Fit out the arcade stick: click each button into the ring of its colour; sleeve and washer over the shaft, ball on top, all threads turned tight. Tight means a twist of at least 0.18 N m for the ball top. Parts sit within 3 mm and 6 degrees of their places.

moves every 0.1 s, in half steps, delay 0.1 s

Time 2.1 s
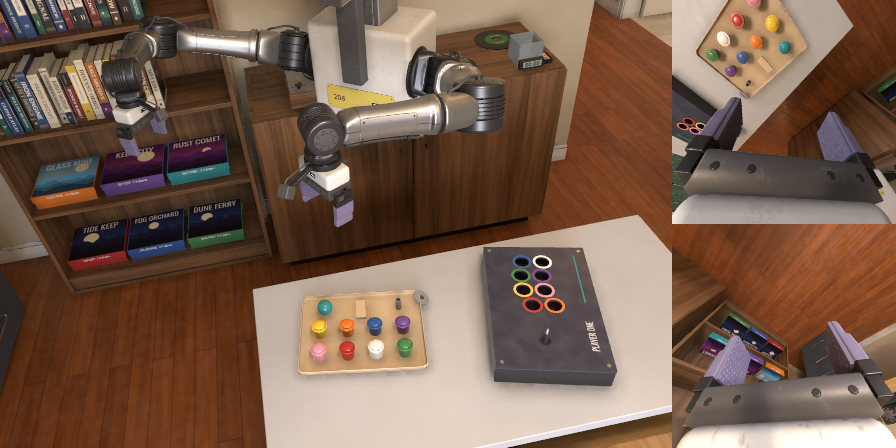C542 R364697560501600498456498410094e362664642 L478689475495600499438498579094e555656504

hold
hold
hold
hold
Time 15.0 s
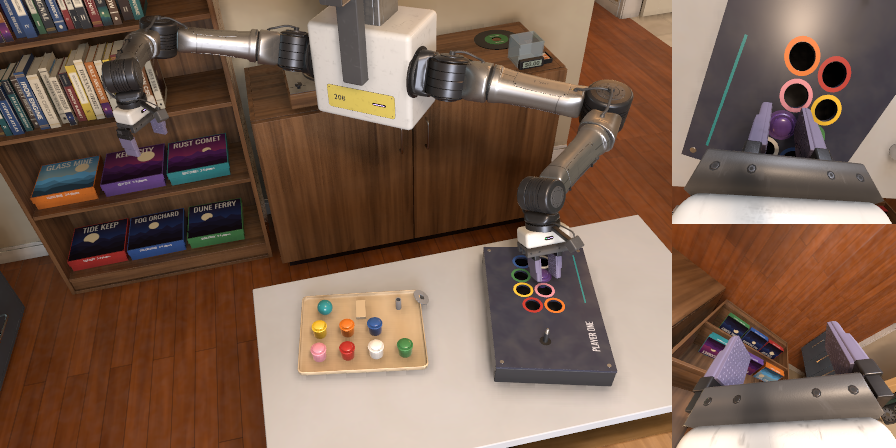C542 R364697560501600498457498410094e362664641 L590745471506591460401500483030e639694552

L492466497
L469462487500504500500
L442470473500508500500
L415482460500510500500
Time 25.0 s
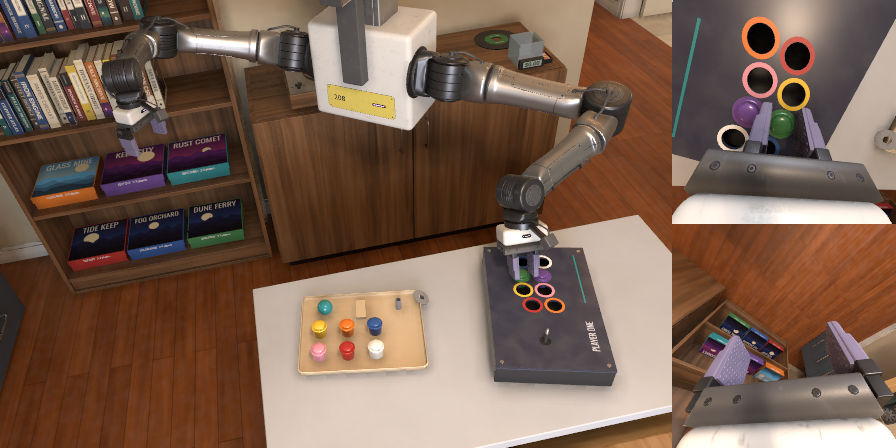C542 R364697560501600498457498410094e362664641 L579742472504590457401499489030e636691547

L440470483500508500500
L410482476500512500500
L393492471502512499500
L386500470502512499500
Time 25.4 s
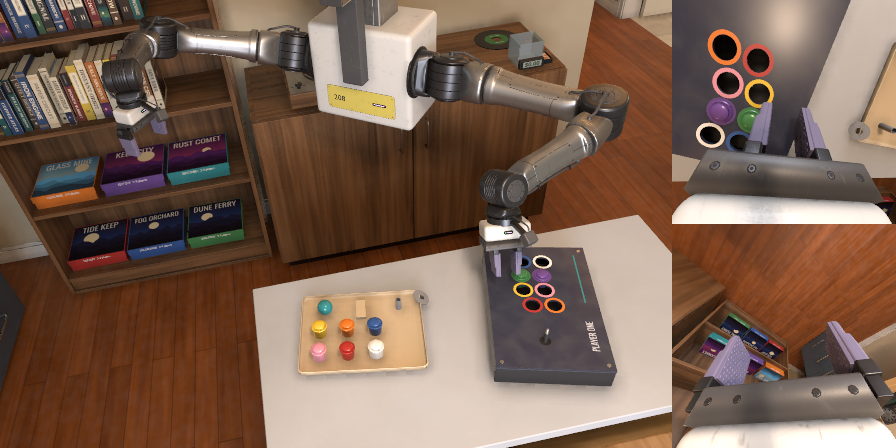C542 R364697560501600498457498410094e362664641 L563737468502591458400500496030e628687534

L384502469500514500500
L384506471500514500500e419474424
L384506471500514500500e412476428
L386508470500514500500e408480434
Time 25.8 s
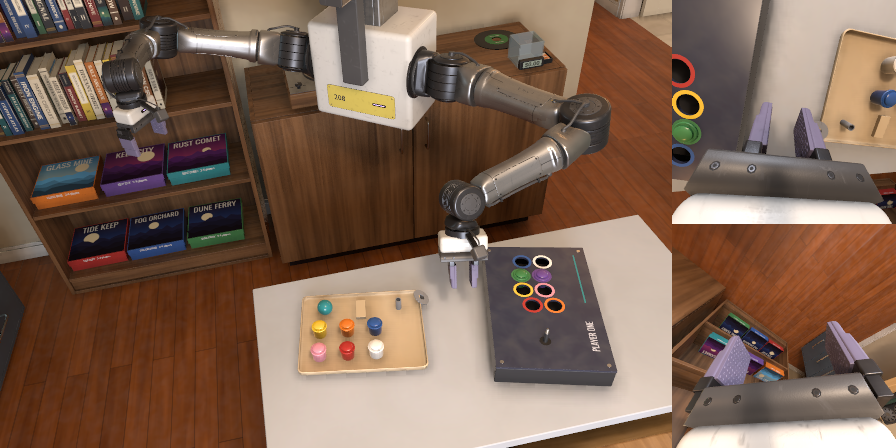C542 R364697560501600498457498410094e362664641 L536739460497591458400500507030e611682518

L386508470500514500500e408488441
L386510470501514502500e400490445
L384510471501512502500
L387512472500512500500
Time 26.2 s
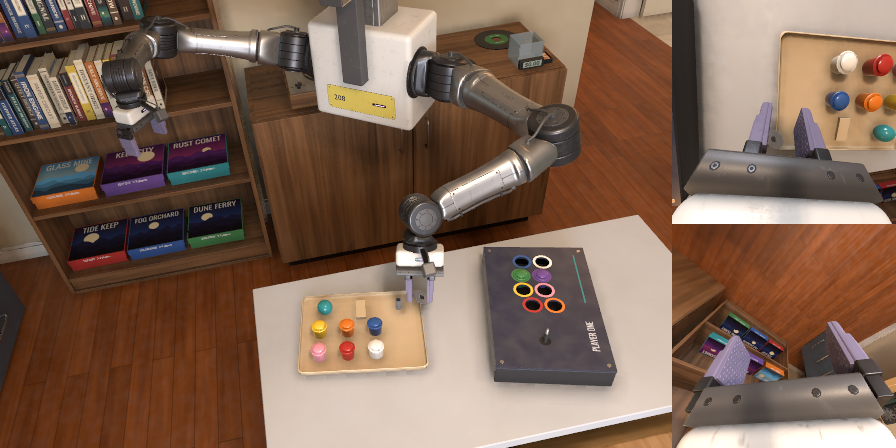C542 R364697560501600498457498410094e362664641 L515740455494591459401500515030e591680506

L393516474500514500500
L415518478500512500500
L443520484500508500500
L471514492
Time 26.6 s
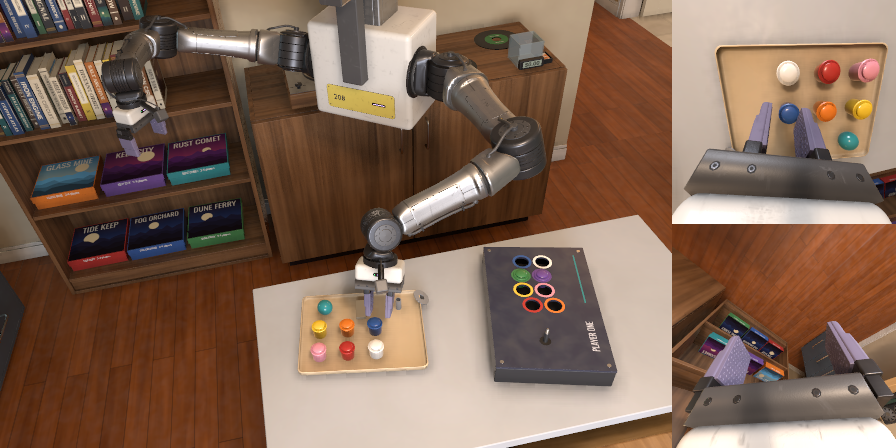C542 R364697560501600498457498410094e362664641 L496745450491591460403500523030e574682501

hold
L500500500
hold
hold
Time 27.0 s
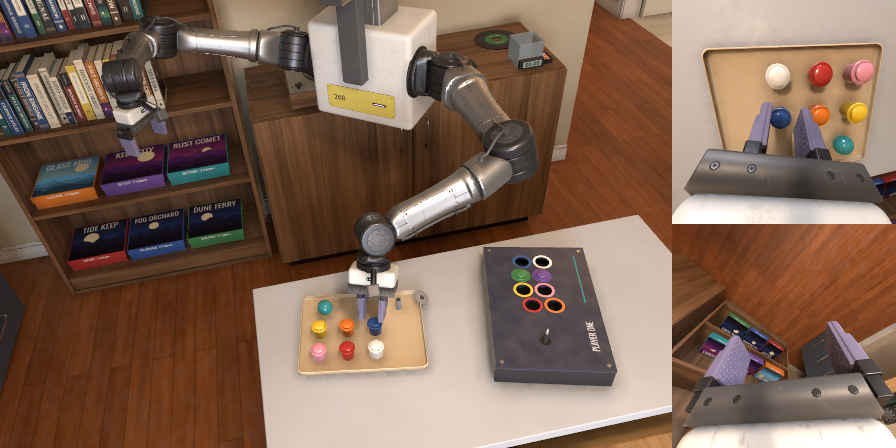C542 R364697560501600498457498410094e362664641 L496745450491591460403500523030e573682501

L500512500
L502522499
L502528499
L500524500
L499516498
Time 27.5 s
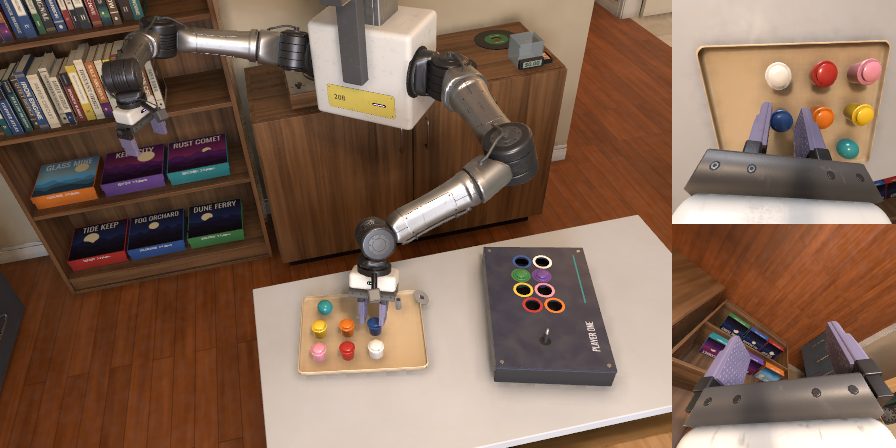C542 R364697560501600498457498410094e362664641 L496749450491591460403500523030e572685500

L499508498
L500504500
hold
hold
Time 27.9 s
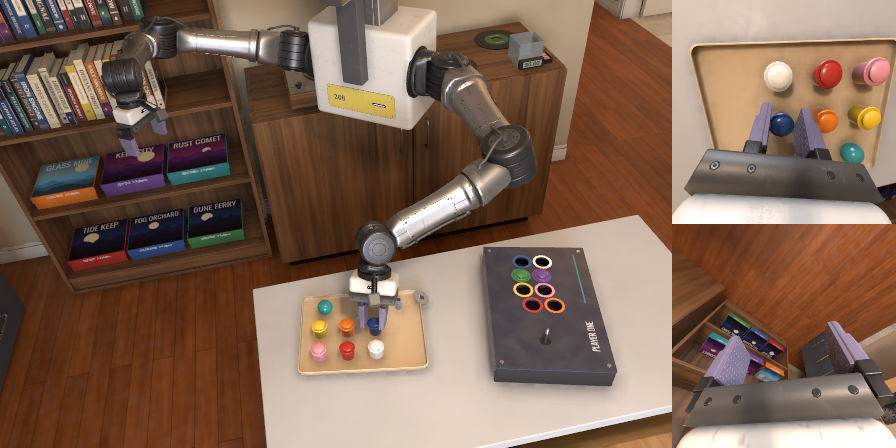C542 R364697560501600498457498410094e362664641 L496751450491591460403500523030e572685500

L500500500500500500482
hold
hold
hold
hold
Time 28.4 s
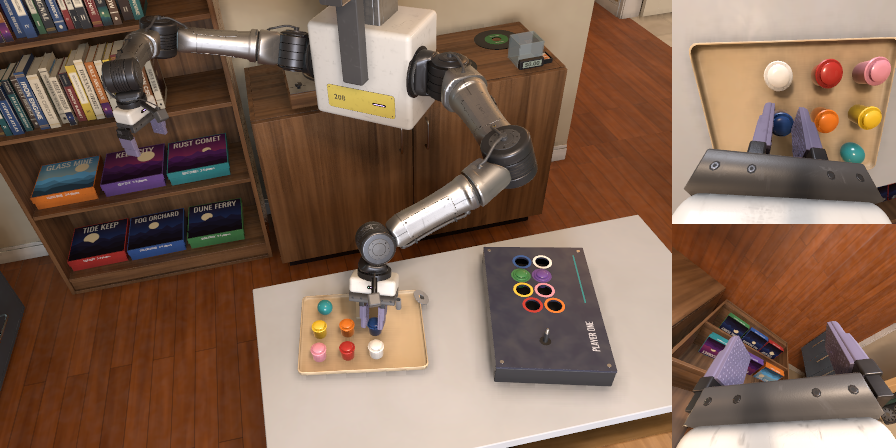C542 R364697560501600498457498410094e362664641 L496751450491591460403500523023e572685500

hold
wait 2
L503482501
L511462504500498500500e516474505
L538446512500494500500
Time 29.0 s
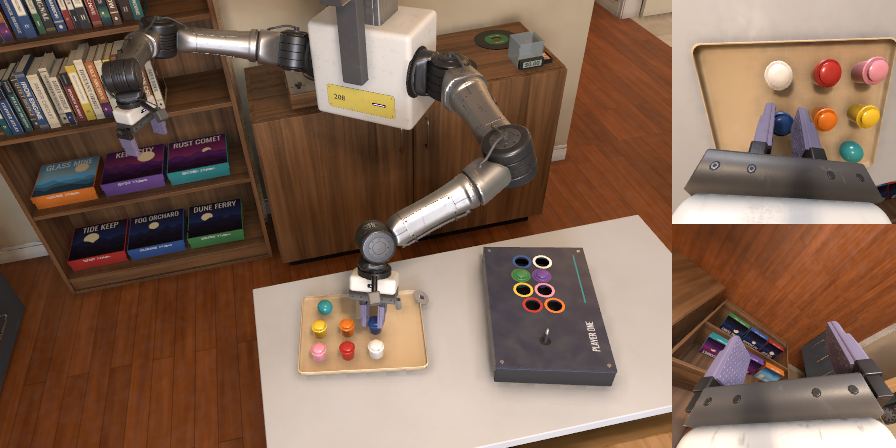C542 R364697560501600498457498410094e362664641 L497747450491591460403500523023e573683501

L567446522500490500500
L591454533500488500500
L600468539500488500500
L606476541500488500500
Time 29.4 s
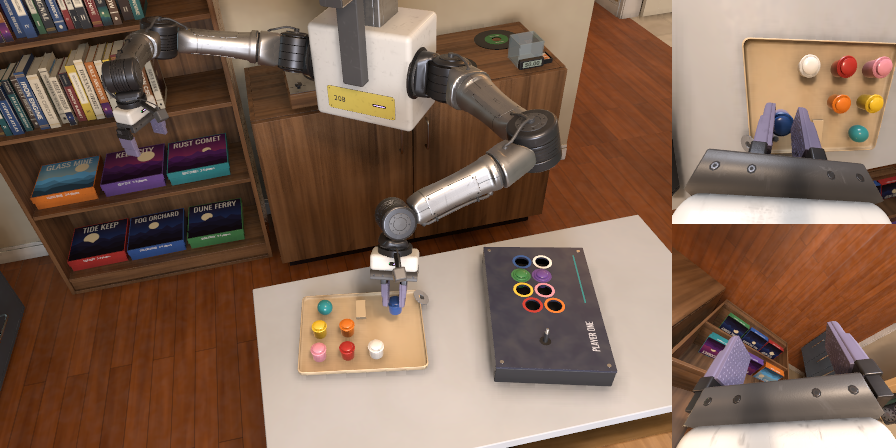C542 R364697560501600498457498410094e363665641 L516737457494591459401500514023e590679506

L608482540502488499500
L608486540502488499500e594506553
L608490540500488500500e591508559
L609490539500488500500
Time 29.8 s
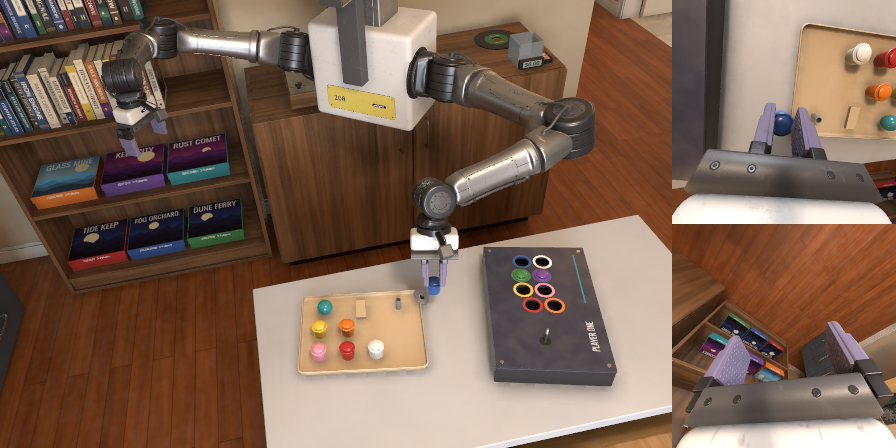C542 R364697560501600498457498410094e362664641 L535734465497591459400500507023e610680517

L608492541502486499500
L608490541502486499500
L608490540500488500500
L609494539500488500500
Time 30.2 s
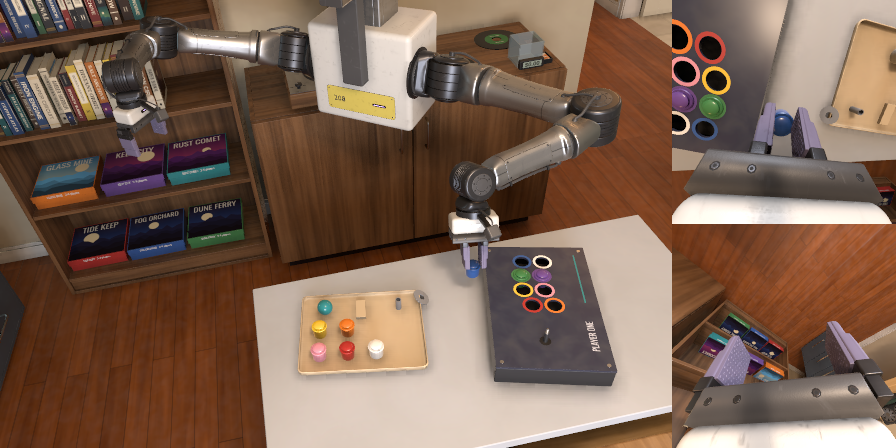C542 R364697560501600498457498410094e362665641 L560732474501591459400500497023e627686533

L608496540500488500500
L599502537500488500500
L589508534502490499500
L560518521502492499500
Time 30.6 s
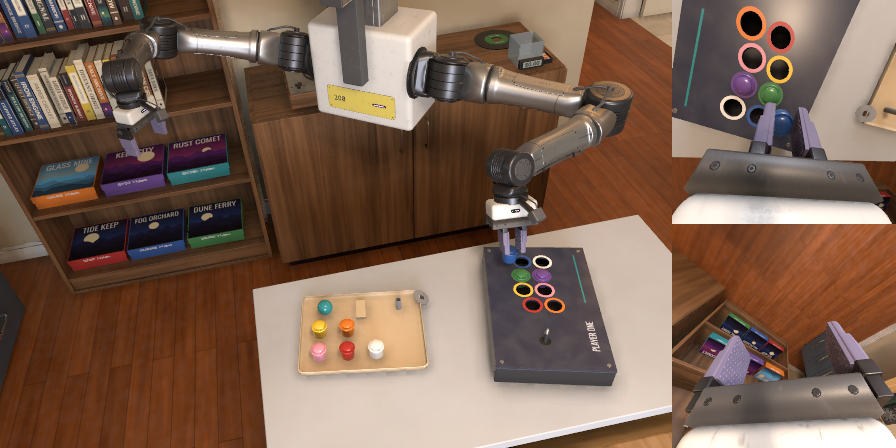C542 R364697560501600498457498410094e362665641 L578733481504591459401499490023e639693552

L530522511
L510516502499498498500
hold
hold
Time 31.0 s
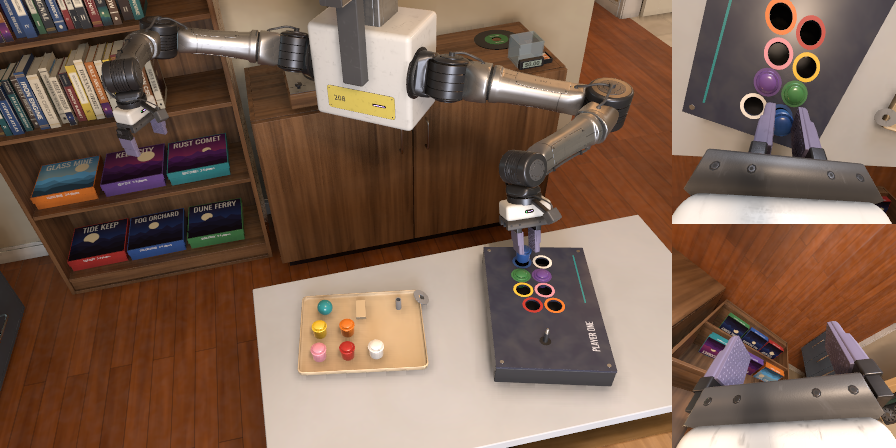C542 R364697560501600498457498410094e362665641 L582736482505591459401500488023e640694555

hold
hold
L501506502e498508501
L501514502
L501522502
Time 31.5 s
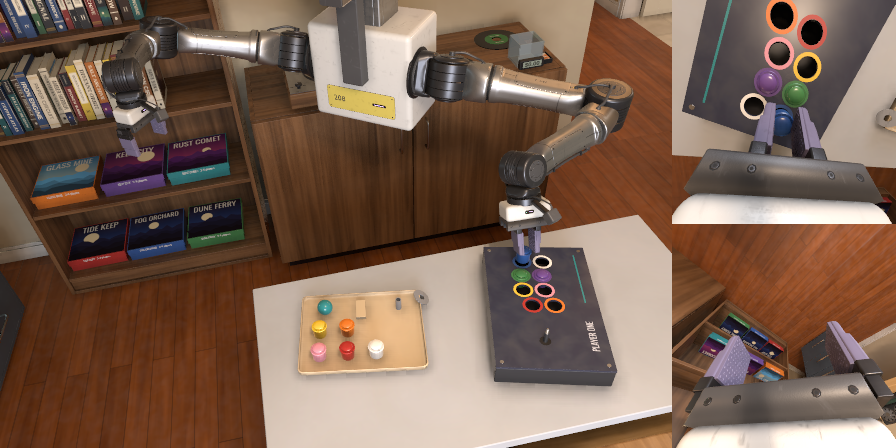C542 R364697560501600498457498410094e362664641 L582737482505591459401500488023e640695556

L500526500
L500528500
L500528500
L500524500
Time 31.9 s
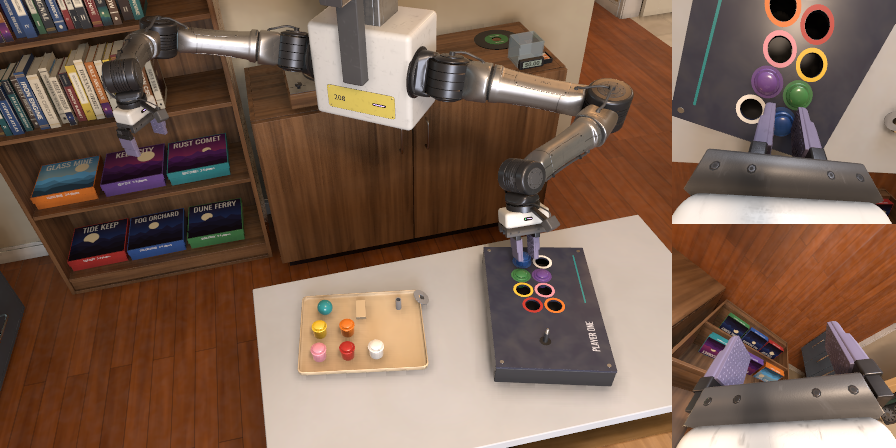C542 R364697560501600498457498410094e362664641 L582742482505591459401500488023e640695555

L500516500
L500508500
hold
hold
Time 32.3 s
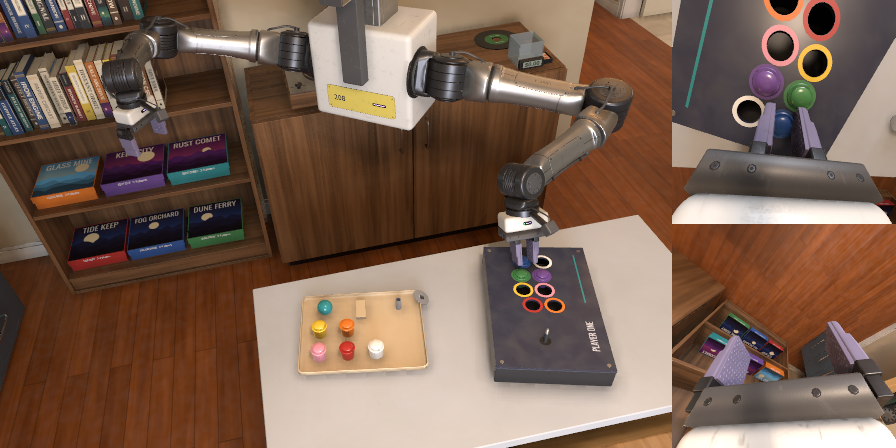C542 R364697560501600498457498410094e362664641 L582744482505591459401500488023e640695555

L499516503
L499526503
L500532504
L500538504
L500538504
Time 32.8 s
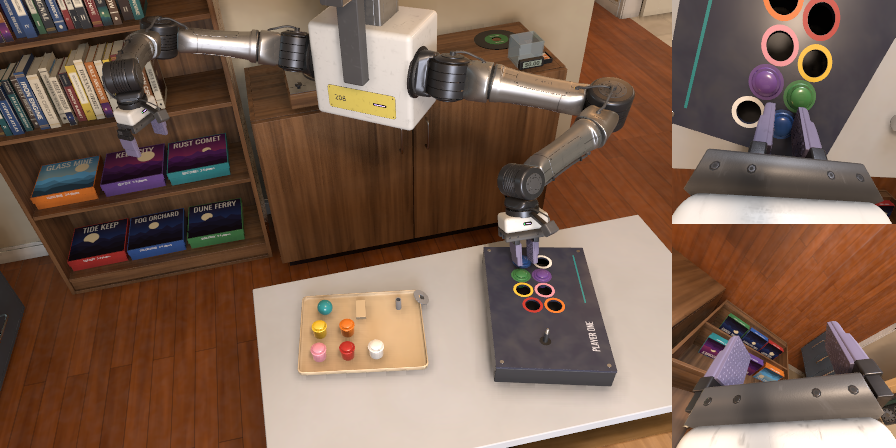C542 R364697559501600498457498410094e362664641 L582745482505591459401500488023e640694555

L500532504
L499514503
L500498500
L500494500
L500492500
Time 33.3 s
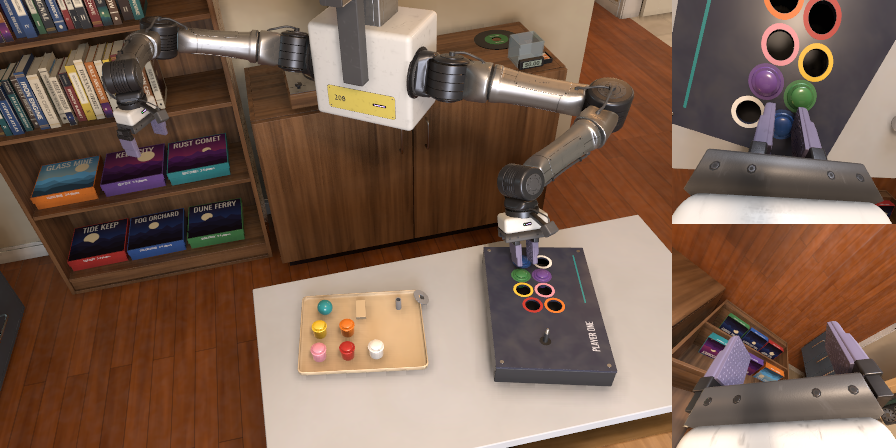C542 R364697560501600498457499410094e362664641 L582745482505591459401500488023e640695555

hold
hold
L500500500
hold
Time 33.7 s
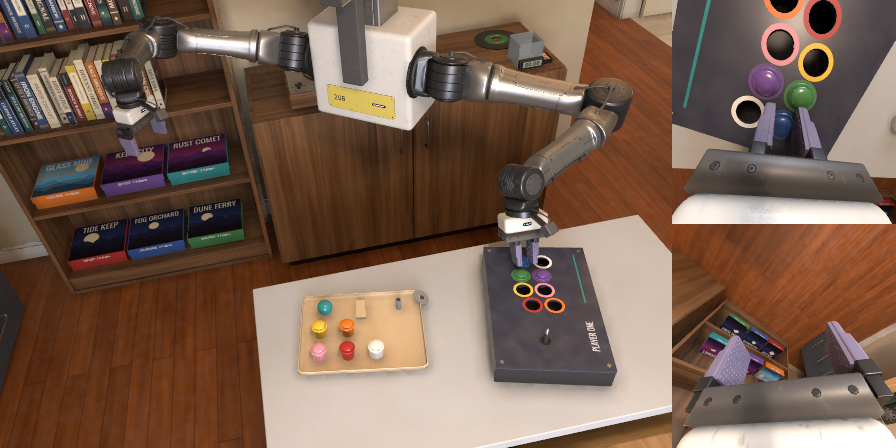C542 R364697560501600498457498410094e362664641 L582745482505591459401500488023e640694555

hold
hold
L502500499500500500510
L502500499500500500507
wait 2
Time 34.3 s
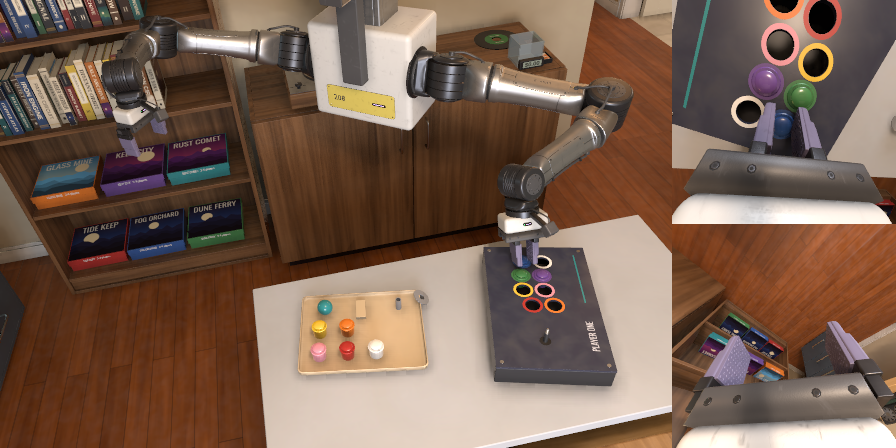C542 R364697560501600498457498410094e362664641 L582745482505591459401500488029e640694555

hold
hold
L498500501
L497486499
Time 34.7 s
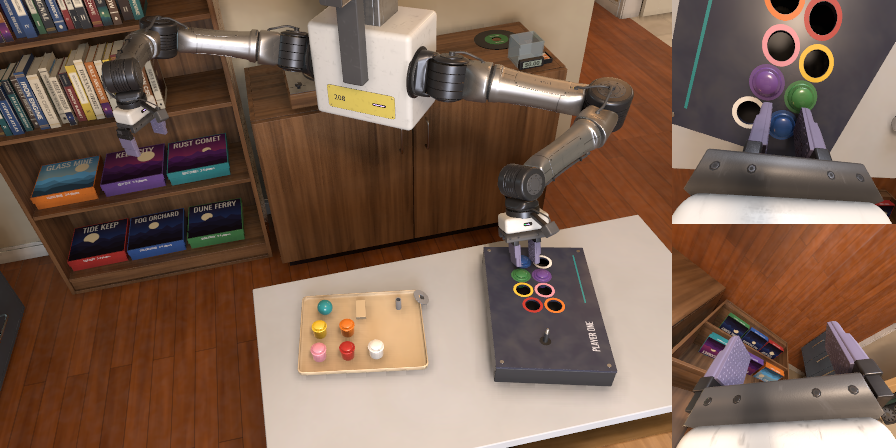C542 R364697560501600498457498410094e362664641 L582745482505591459401500488030e640694555

L493468499
L472462485500504500500
L444468470500506500500
L418480454500508500500
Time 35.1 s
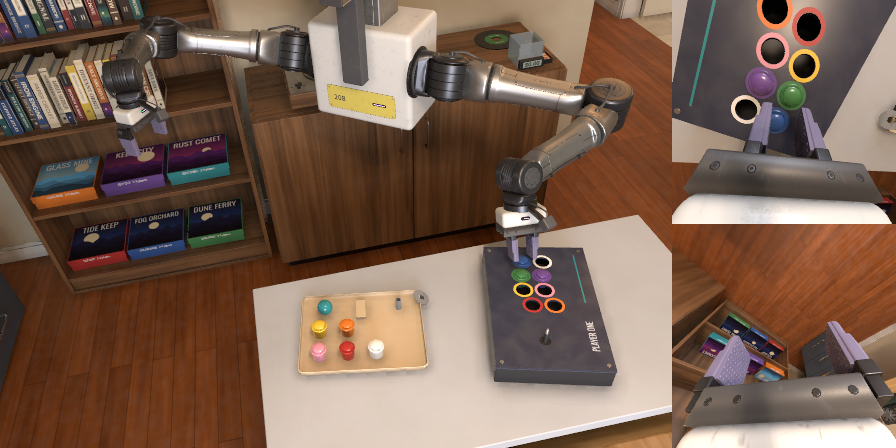C542 R364697560501600498457499410094e362664641 L577738479504591459401500490030e638692550

L403490446500510500500
L395498443498512501500
L393500444498510501500
L396504445500510500500e421470415
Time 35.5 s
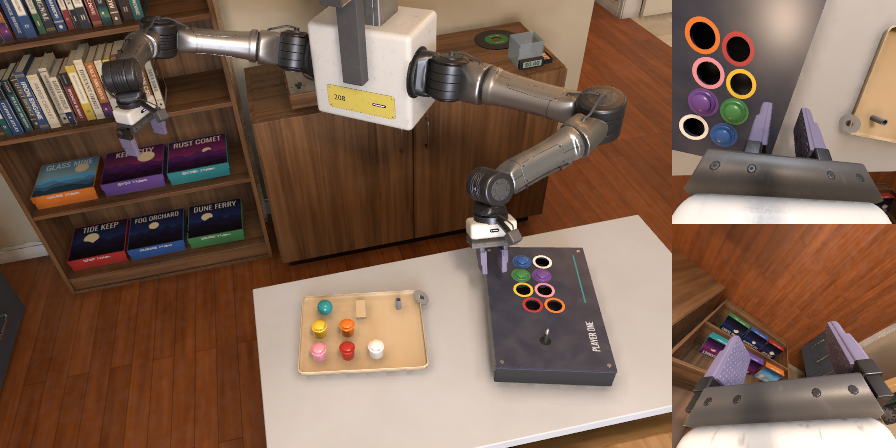C542 R364697560501600498457498410094e362664641 L553737467501591459400500498030e625686530

L395506443500510500500e411470417
L397506442498512501500e412476428
L396506445498512501500e408484434
L398508444498510501500e405488441
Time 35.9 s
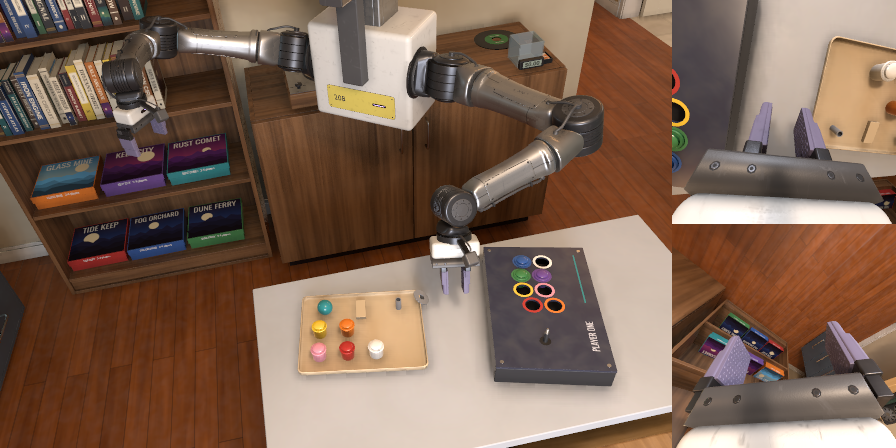C542 R364697560501600498457499410094e362665641 L535739456498591458400500505030e606681515

L395506443498510501500
L397508442500510500500
L398508444500510500500
L399512446498510501500
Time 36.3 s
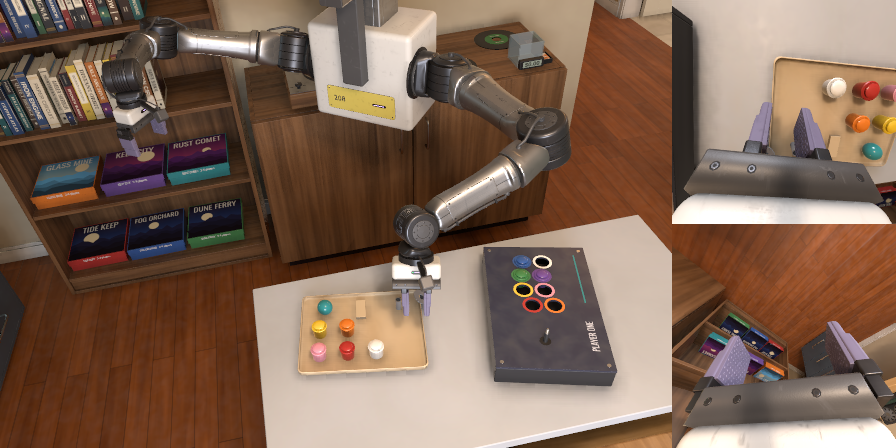C542 R364697560501600498457498410094e362664641 L514740445495591459401500512030e585680504

L401514447498512501500
L423518458498510501500
L447518471e438512489
L476514483500502500500e467502497
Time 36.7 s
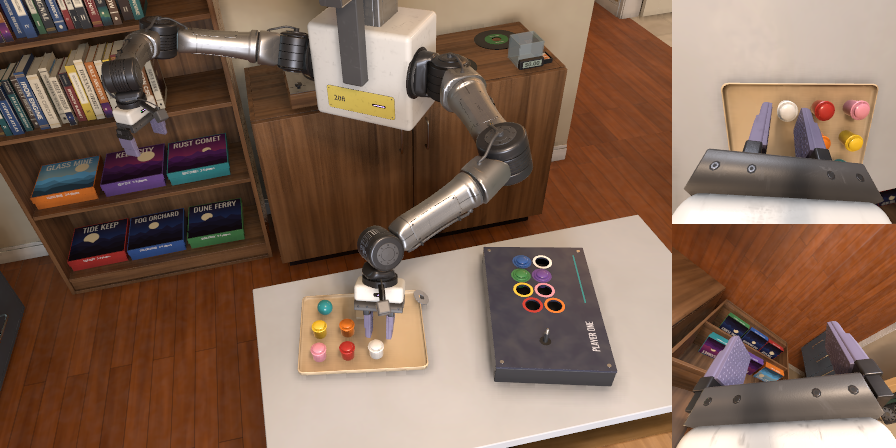C542 R364697560501600498457498410094e362664641 L496744436492591458402500518030e567683500

L492506493500502500500
hold
hold
hold
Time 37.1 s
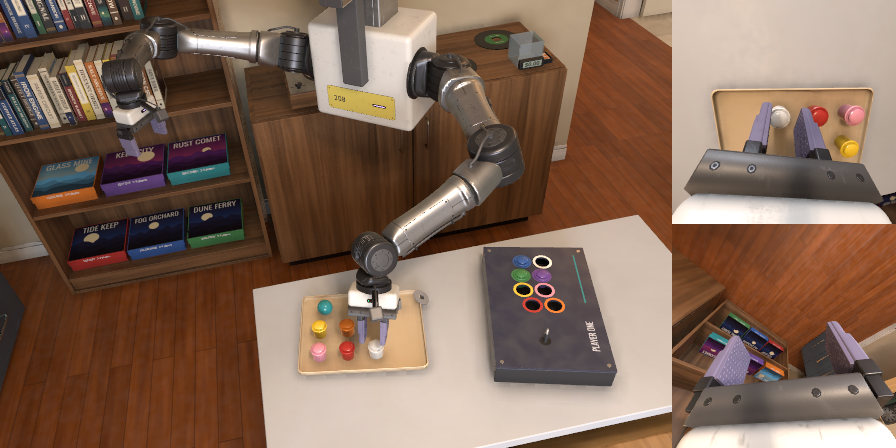C542 R364697560501600498457498410094e363665641 L496744435492591459402500519030e565683499

L502512499
L504524498
L502530499
L500526500
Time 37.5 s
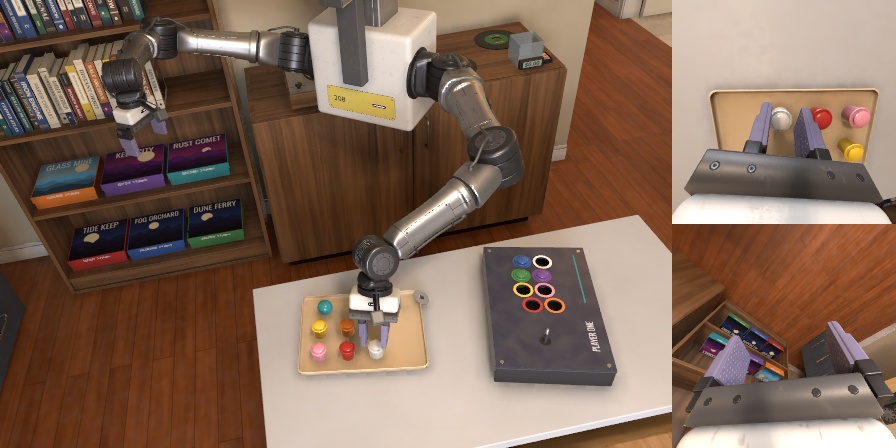C542 R364697560501600498457498410094e362665641 L496748435492591459402500519030e565685499

L500518500
L500510500
hold
hold
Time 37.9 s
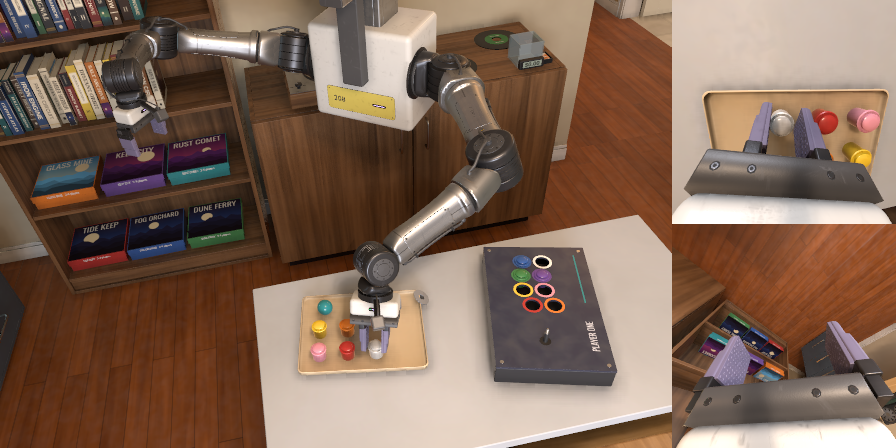C542 R364697560501600498457498410094e362665641 L496751435492591458402500518030e564686499

L500500500500500500482
hold
hold
hold
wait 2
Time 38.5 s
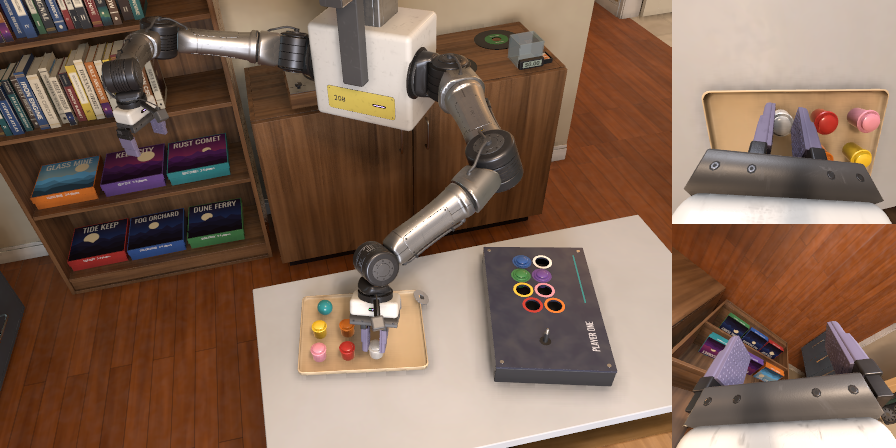C542 R364697560501600498457498410094e362665641 L496751435492591458402500518023e564686499

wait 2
L503480501500498500500
L512460505500496500500
L538446517500494500500
L569448530500492500500
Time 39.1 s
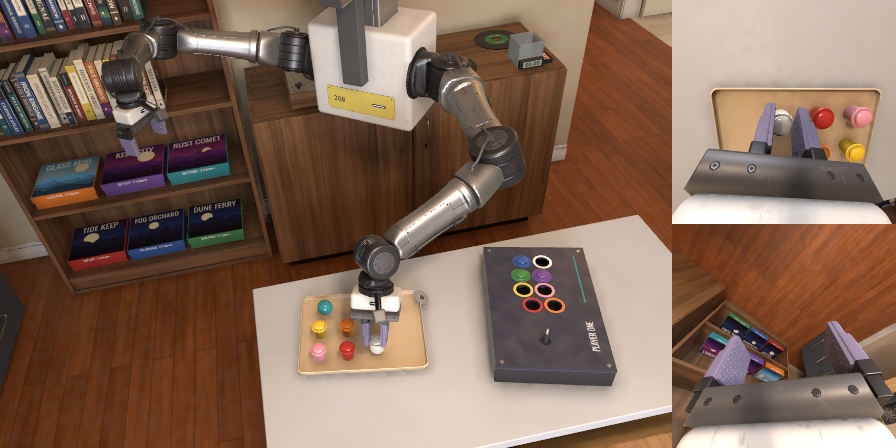C542 R364697560501600498457498410094e362665641 L499744436493590458401500516023e569683500

L591458543500490500500
L600468548500488500500
L604478550500488500500
L609484550502488499500e603490544
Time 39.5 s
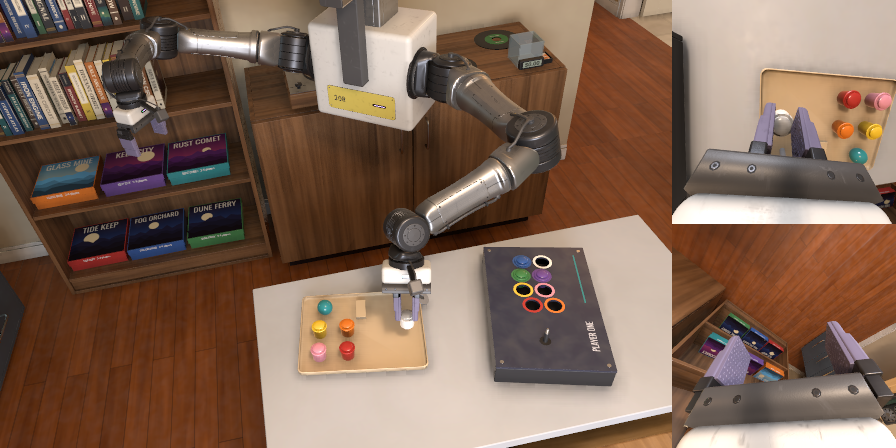C542 R364697560501600498457498410094e362665641 L519736446496590457400499508023e590680506

L609490550502488499500
L609490550502488499500
L609492550502488499500
L609492552500488500500
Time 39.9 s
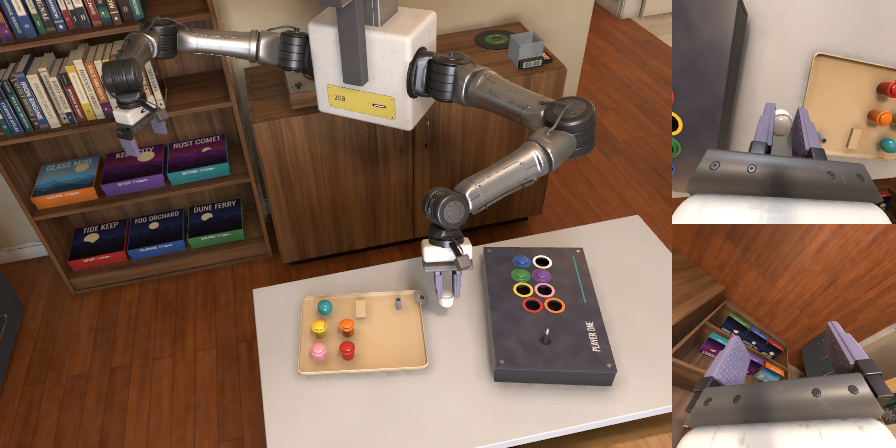C542 R364697560501600498457498410094e362664641 L541734456500591457400500500023e610681518

L607492551500488500500
L607494551500488500500
L608494549502488499500
L609492550502488499500
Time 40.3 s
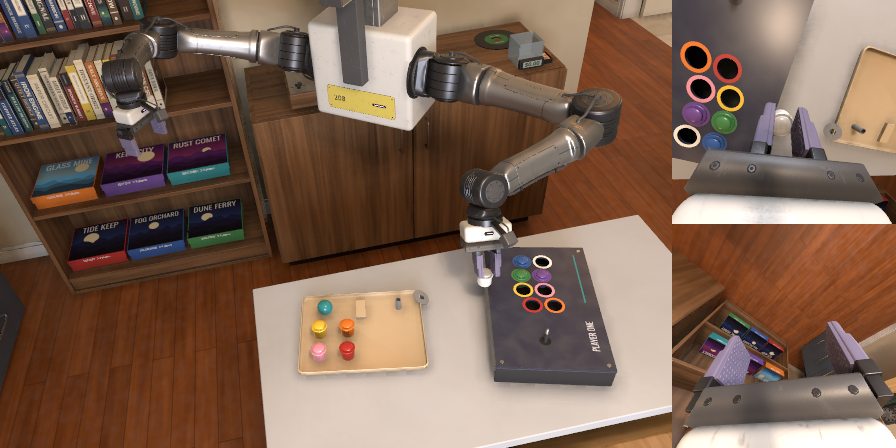C542 R364697560501600498457498410094e362664641 L563733467503590457400499492023e628686534

L607492551500488500500
L607498551500488500500
L600504548500488500500e545544594
L591510542500490500500
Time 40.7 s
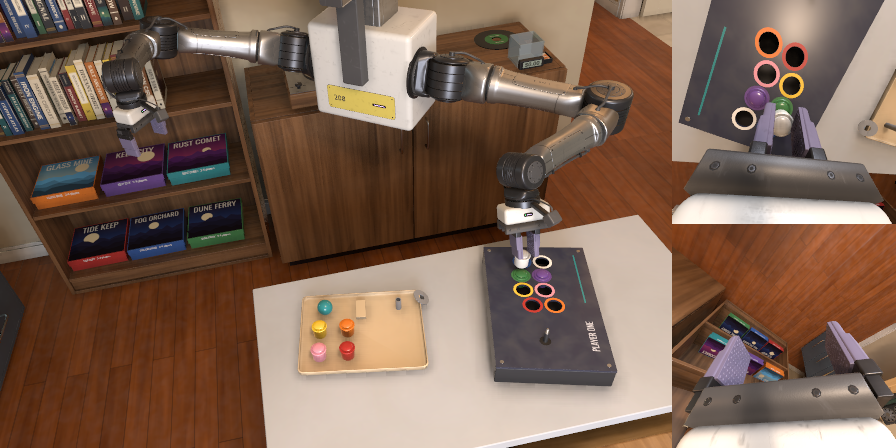C542 R364697560501600498457498410094e362664641 L587732478507590458402499482023e640694554

L559518528500492500500
L533524517
L512516505
hold
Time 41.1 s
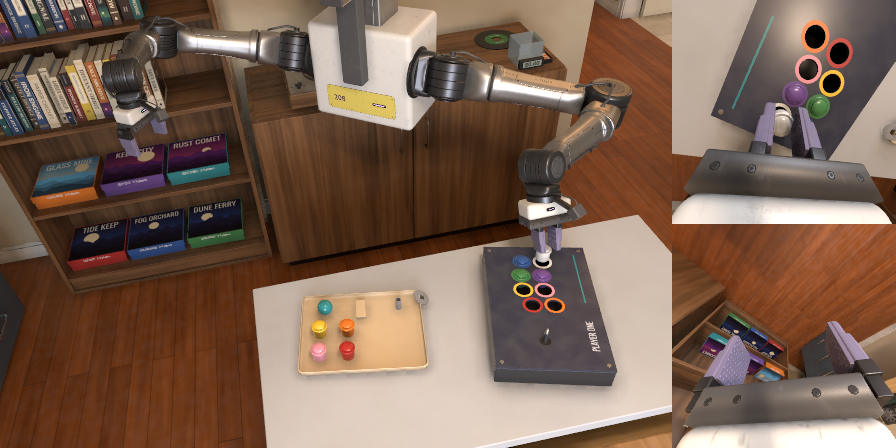C542 R364697560501600498457498410094e362664641 L593736481508590458402499480023e643698563

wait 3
L501506497
L501514497
L502522499
L500524500
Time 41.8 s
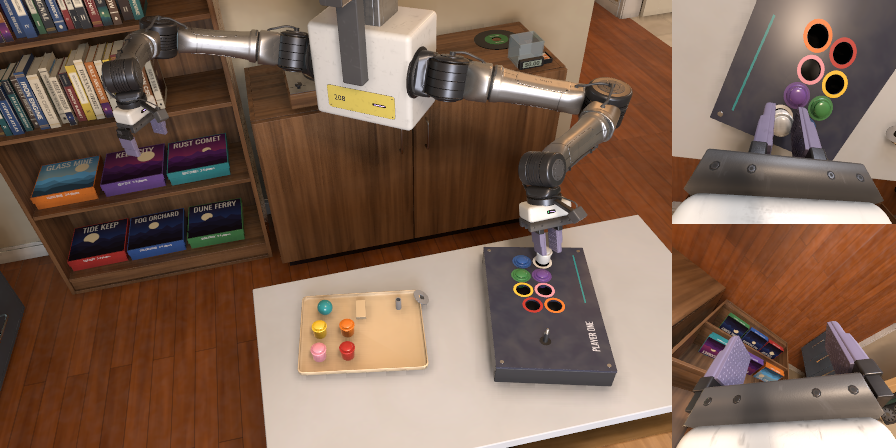C542 R364697560501600498457498410094e362664641 L593738481508590458402499480023e643698562

L500528500
L500528500
L500524500
L500518500
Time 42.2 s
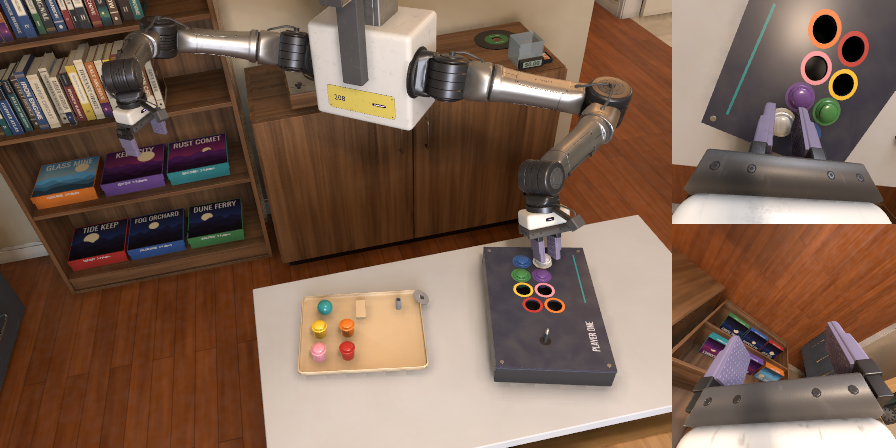C542 R364697560501600498457498410094e362664641 L593744481508590458402499480023e643697562

hold
L500506500
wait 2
L500516500
L499526503
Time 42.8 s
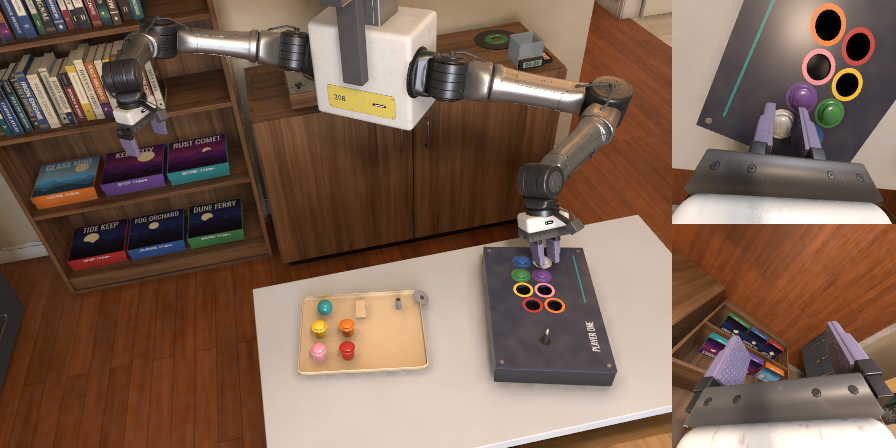C542 R364697560501600498457498410094e362664641 L593744481508590458402499480023e643697562

L499532503
L499538503
L499536503
L499532503
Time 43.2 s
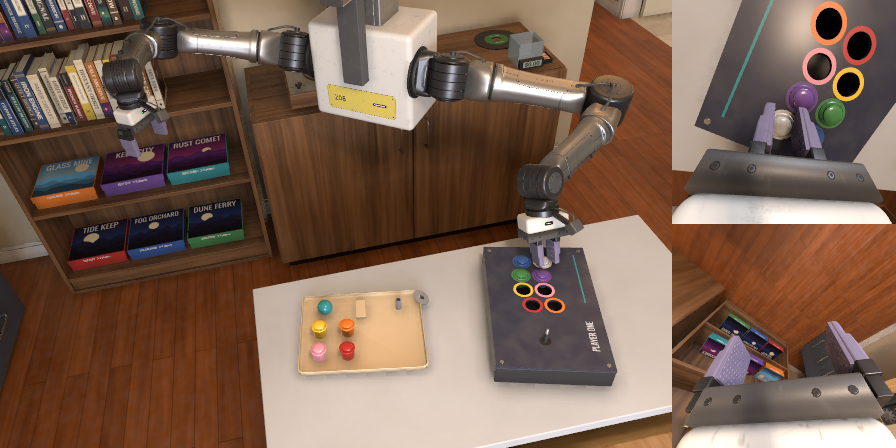C542 R365697559501600498457498410094e362664641 L593745481508590458402499480023e643697562

L501514502
L500496500e500506500
L502492499e500504500
Le500502500
